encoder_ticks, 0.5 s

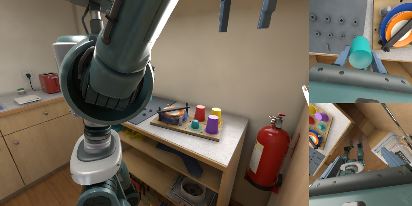R joints 157 39 -121 94 -41 104 -133, 360 -209 1374, 0 0 -100, 0 -100 0, 110. L joints 44 108 -55 130 94 -74 53, 272 422 1041, 0 0 -100, 47 -88 0, 57. Torso joints 490. Base. Camera 53 -538 1341, 25 89 -37, 96 -28 -2
3837,2494,676,3121,1587,3236,539,110,2543,3280,1419,3527,3115,1211,2655,57,490,0,0,2048

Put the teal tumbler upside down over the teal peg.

3838,2494,676,3120,1587,3238,539,110,2594,2892,1539,3457,3000,919,2853,54,489,0,0,2048
